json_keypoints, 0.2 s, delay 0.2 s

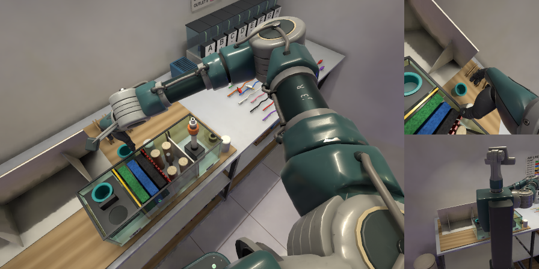R 536 21 195, 0 -1 -100, 88 48 -1, 72, tips 15 3 124, 23 91 125, 6 90 125, -10 40 66, -21 39 60. Base. Head -28 54. Camera 118 -38 711, 51 -27 -82, -47 -88 0
{"arm": {"points": [536.1, 22.5, 315.2, 495.5, -0.8, 195.5, 576.3, 42.9, 194.9], "thumb": [15.2, 3.4, 124.2], "index": [23.5, 90.6, 125.1], "middle": [6.4, 89.9, 124.8], "ring": [-9.8, 40.4, 65.7], "little": [-21.4, 39.0, 59.7]}, "base": [0.0, 0.0, 0.000], "head": [-0.490, 0.949]}

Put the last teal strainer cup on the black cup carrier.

{"arm": {"points": [568.3, 29.3, 291.0, 536.5, -4.4, 171.2, 600.4, 61.8, 170.9], "thumb": [15.4, 3.5, 124.2], "index": [23.4, 90.7, 125.0], "middle": [6.4, 89.6, 124.8], "ring": [-9.9, 40.5, 65.2], "little": [-21.1, 39.0, 59.8]}, "base": [-0.1, 0.0, 0.000]}
